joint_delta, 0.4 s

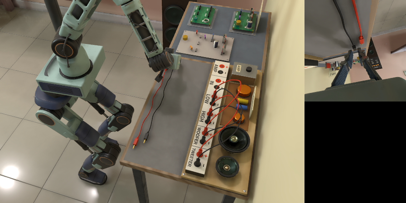R joints -10 30 -22 121 70 67 32, 450 153 886, 5 76 -65, -100 7 0, 21. Torso joints 275. Base. Camera 630 -831 1801, -19 61 -77, 97 24 -5

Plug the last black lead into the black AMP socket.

R501520510502519488480499
